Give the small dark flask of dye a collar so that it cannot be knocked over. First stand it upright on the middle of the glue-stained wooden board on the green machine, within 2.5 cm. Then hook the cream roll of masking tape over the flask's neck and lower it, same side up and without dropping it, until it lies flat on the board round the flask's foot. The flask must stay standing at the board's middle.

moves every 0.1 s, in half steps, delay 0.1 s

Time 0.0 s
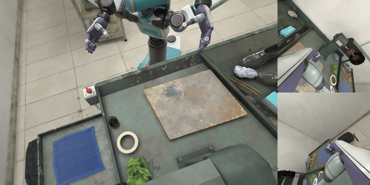C561 R432642396527509404410538478093t515490622i521603619m504605623r487605619l472601598e384619501 L537627377428529437432456558093t515510622i521397619m504395623r487394619l472398598e611632471

hold
R499492504e511482512 L499492502
R500476506e529450529 L503476505e507484496
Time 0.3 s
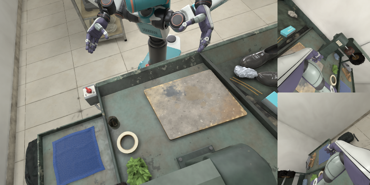C561 R432642396527510404410538478093t515490622i521603619m504605623r487605619l472601598e384619500 L536627377428529437432456558093t515510622i521397619m504395623r487394619l472398598e611633471

R505456505498500501500e542428535 L506460508498500501500e512472493
R505450504e541424530 L503452505e511460491
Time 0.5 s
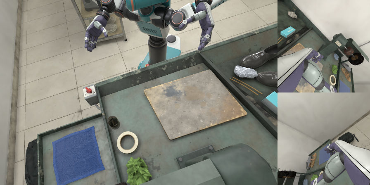C561 R432638397527509404410538478093t515490622i521603619m504605623r487605619l472601598e387614504 L537623378428529437432456558093t515510622i521397619m504395623r487394619l472398598e612631471

R500452500e537430525 L498452499e508452488
R498456499e530438519 L499456498e506452487
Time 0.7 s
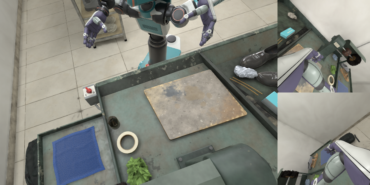C561 R432631397527509404410537478093t515490622i521603619m504605623r487605619l472601598e394601509 L537616378428528437432456559093t515510622i521397619m504395623r487394619l472398598e613624469

R499468498e521446508 L499466498e508458488
R497486495502500499500e515462500 L497484495502500499500e506472485
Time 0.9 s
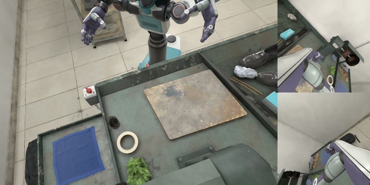C561 R432626397527509404410537478093t515490622i521603619m504605623r487605619l472601598e397595510 L537612378428528437432456559093t515510622i521397619m504395623r487394619l472398598e614619468

R497500495e507484498 L497498495e504490487
L499502498500500500500
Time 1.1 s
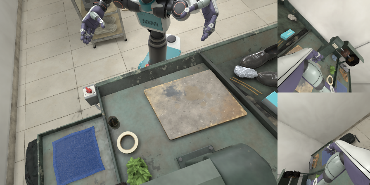C561 R432627396527509404410538478093t515490622i521603619m504605623r487605619l472601598e397593509 L536612377428530437431456558093t515510622i521397619m504395623r487394619l472398598e614617467

hold
hold
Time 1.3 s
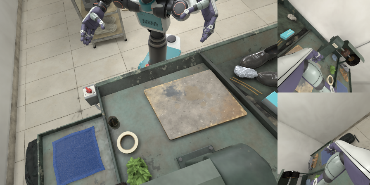C561 R432627396527510404410538478093t515490622i521603619m504605623r487605619l472601598e397593509 L536612377428529437432456558093t515510622i521397619m504395623r487394619l472398598e615618466

R500498500 L500498500
R501500498 L501498498
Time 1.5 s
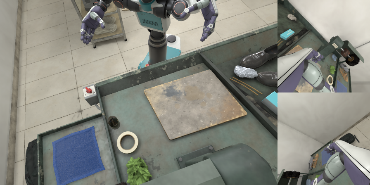C561 R432627397527510404410538478093t515490622i521603619m504605623r487605619l472601598e398593510 L536612377428529437432456558093t515510622i521397619m504395623r487394619l472398598e615618466

R500498500 L505498495499500502500
L512502489
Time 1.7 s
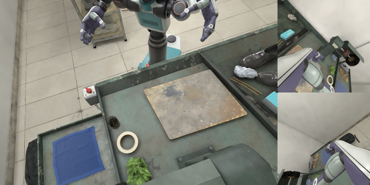C561 R432627396527509404410538478093t515490622i521603619m504605623r487605619l472601598e397593510 L537612377428529437432456558093t515510622i521397619m504395623r487394619l472398598e615618466

L516504480501500504500e512522480
L522508473502502507500e516532471
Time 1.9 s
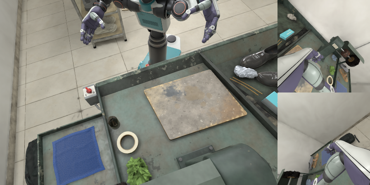C561 R432627396527510404410538478093t515490622i521603619m504605623r487605619l472601598e397593510 L538613375428528437432455558093t515510622i521397619m504395623r487394619l472398598e615619465

L527514464504502509500e518540468
L527520456504502509500e516544459
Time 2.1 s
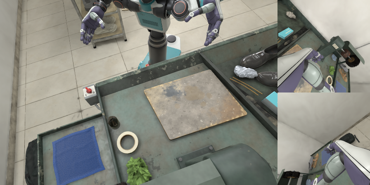C561 R432627396527509404410538478093t515490622i521603619m504605623r487605619l472601598e397593510 L541614372426527438434453558093t515510622i521397619m504395623r487394619l472398598e617622462

L526530447504502507500e514550450
L523538440506502508500e512556443
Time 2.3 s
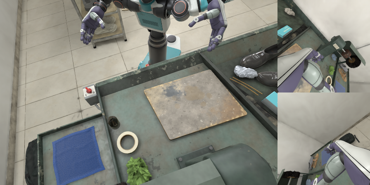C561 R432627396527510404410538478093t515490622i521603619m504605623r487605619l472601598e397593510 L544616366425525439436449558093t515510622i521397619m504395623r487394619l472398598e619627458

L517548432508504509500e508562436
L506558427509506507500e502566428
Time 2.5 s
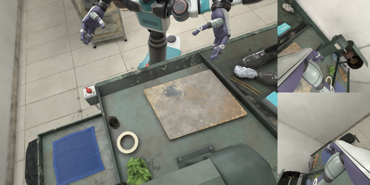C561 R432627396527510404410538478093t515490622i521603619m504605623r487605619l472601598e397593510 L546623357422524442440445558093t515510622i521397619m504395623r487394619l472398598e621637447

L493570423509508505500e492566421
L477578421510510501500e482564416
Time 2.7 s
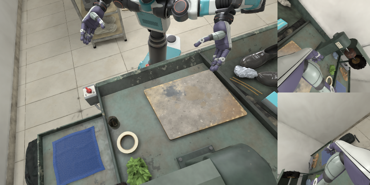C561 R432627396527509404410538478093t515490622i521603619m504605623r487605619l472601598e397593510 L546628351421524444442442558093t515510622i521397619m504395623r487394619l472398598e621641443

L458586421509512496500e472564409
L440590425510514493500
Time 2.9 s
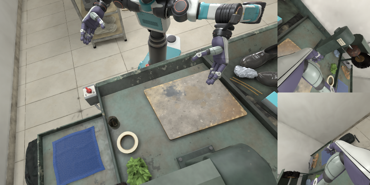C561 R432627396527510404410538478093t515490622i521603619m504605623r487605619l472601598e397593510 L541641339418528451445440558093t515510622i521397619m504395623r487394619l472398598e617652429

L420590431509516490500
L403594439506518485500e439546408
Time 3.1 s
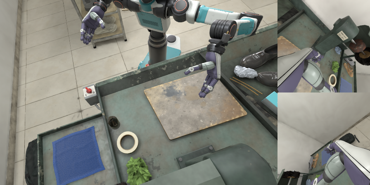C561 R432627396527509404410538478093t515490622i521603619m504605623r487605619l472601598e397593510 L535648333416532456446440559093t515510622i521397619m504395623r487394619l472398598e614655423

L388590449505520481500e428532411
L378580461502522478500e418524414
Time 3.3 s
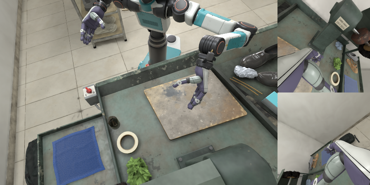C561 R432627396527510404410538478093t515490622i521603619m504605623r487605619l472601598e397593510 L523659327415538463447441561093t515510622i521397619m504395623r487394619l472398598e607661413

L371578471499524473500e414518421
L370570482496526472500e408510428
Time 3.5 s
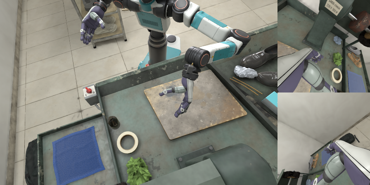C561 R432627396527509404410538478093t515490622i521603619m504605623r487605619l472601598e397593510 L509669323416546471448446566093t515510622i521397619m504395623r487394619l472398598e598664403

L372560490492526469500e407502438
L377552500490524468500e407494446
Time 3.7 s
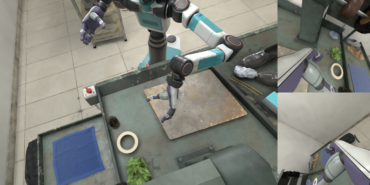C561 R432627396527510404410538478093t515490622i521603619m504605623r487605619l472601598e397593510 L494677322419555479449453572093t515510622i521397619m504395623r487394619l472398598e588665395

L386544505488522470500e409490455
L396538508484522468500e414486465
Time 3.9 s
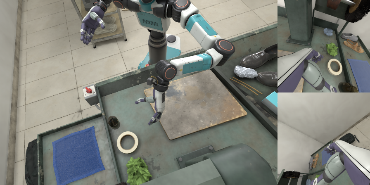C561 R432627396527509404410538478093t515490622i521603619m504605623r487605619l472601598e397593510 L481683322425565484451463579093t515510622i521397619m504395623r487394619l472398598e577665388

L407528511484520470500e420482473
L420522512483518472500e425482479
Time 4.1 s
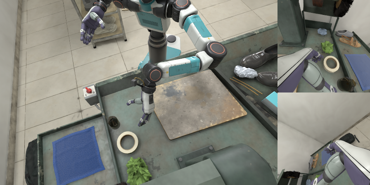C561 R432627396527509404410538478093t515490622i521603619m504605623r487605619l472601598e397593510 L468688323434574486455476586093t515510622i521397619m504395623r487394619l472398598e563662383

L430518511484516475500e432482485
L441512510486514477500e441482489
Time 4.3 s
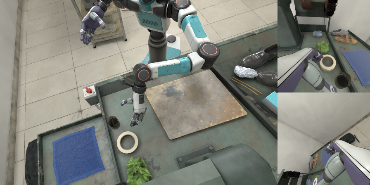C561 R432627396527510404410538478093t515490622i521603619m504605623r487605619l472601598e397593510 L460691325441580486459486590093t515510622i521397619m504395623r487394619l472398598e555660381

L453506512487512482500e452484493
L464506509490508485500e464488496
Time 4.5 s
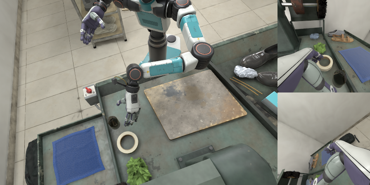C561 R432627396527510404410538478093t515490622i521603619m504605623r487605619l472601598e397593510 L454692326447583484463494593093t515510622i521397619m504395623r487394619l472398598e550658380

L476502505491506489500e476490497
L486500504493504494500
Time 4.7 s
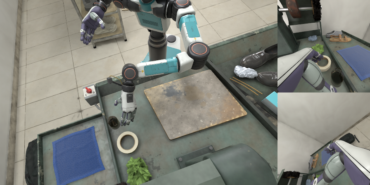C561 R432627396527510404410538478093t515490622i521603619m504605623r487605619l472601598e397593510 L452693326450585482465499594093t515510622i521397619m504395623r487394619l472398598e546657380

L493498502
hold
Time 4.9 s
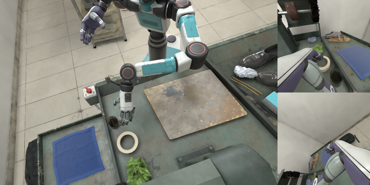C561 R432627396527510404410538478093t515490622i521603619m504605623r487605619l472601598e397594510 L451693326451585482465500594093t515510622i521397619m504395623r487394619l472398598e545657380

hold
hold
L492518498t500498500i500502501m500502500r500503500l500502501
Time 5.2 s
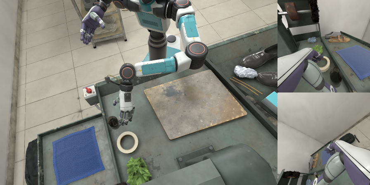C561 R432627396527509404410538478093t515490622i521603619m504605623r487605619l472601598e397593510 L451692326451585482465500594093t515510622i521397619m504395623r487394619l472398598e545657380

L483536493t500494500i500505502m500506500r500506500l500504502
L474552490t500491500i500508502m500509500r500509500l500506503
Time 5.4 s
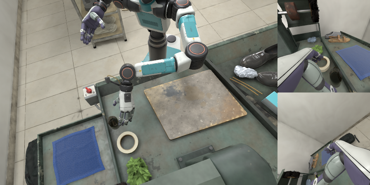C561 R432627396527509404410538478093t515490622i521603619m504605623r487605619l472601598e397594510 L449695326451585482465500594093t515509622i521397619m504396623r488396620l472400599e543659380

L470560489t500489500i500510503m500511500r500510500l500506503
L470558489502500501500t500492501i500504501m500502500r500505500e466522501
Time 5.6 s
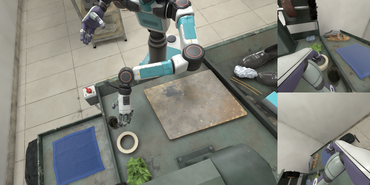C561 R432627396527510404410538478093t515490622i521603619m504605623r487605619l472601598e397594510 L446702325451585482465500594085t515503622i521403621m504402623r488402620l472403601e540663380

L472548490t500500499i500496499m500501500r500499500l500496498
L477536491t500499500i500497500m500502500r500501500l500497499
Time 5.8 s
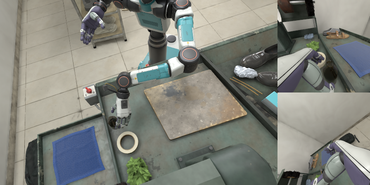C561 R432627396527510404410538478093t515490622i521603619m504605623r487605619l472601598e397594510 L444707324451585482465499594077t515498622i521406622m504406623r488406620l472406602e538664380

L485530496t500496500i500502501m500507500r500505500l501500500
L492516498t500492500i500508502m500510500r500510500l501506503
